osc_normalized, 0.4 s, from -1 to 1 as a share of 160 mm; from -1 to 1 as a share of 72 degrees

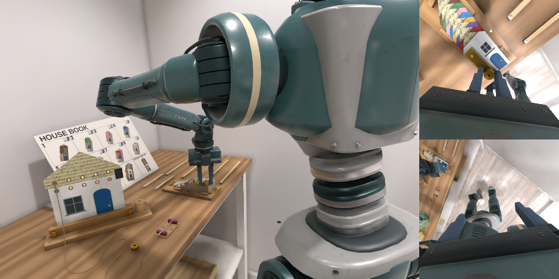R 251 -131 477, 0 0 -100, 0 -100 0, 110. L 422 151 59, 1 1 -100, -19 -98 -1, 26. Base. Camera -331 387 438, 91 -31 -27, -34 -94 -5

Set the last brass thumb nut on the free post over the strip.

[0.000, 0.000, 0.000, 0.000, 0.000, 0.000, -1.00, 0.000, -0.001, 0.019, 0.000, 0.000, 0.000, 0.37, 0.000, 0.000, 0.000]
